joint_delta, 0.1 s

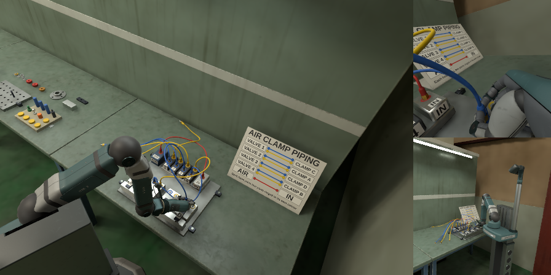R joints 103 53 128 -64 62, -22 -529 72, 39 -69 -61, -85 -53 5, 2, tips 18 34 106, 18 57 108, 6 44 66. Torso joints 700. Base. Camera -568 -117 1156, 54 -48 -70, -59 -80 9

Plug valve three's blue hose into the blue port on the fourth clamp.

R501502497510522498t502519489i504482487m500501498 B500500500
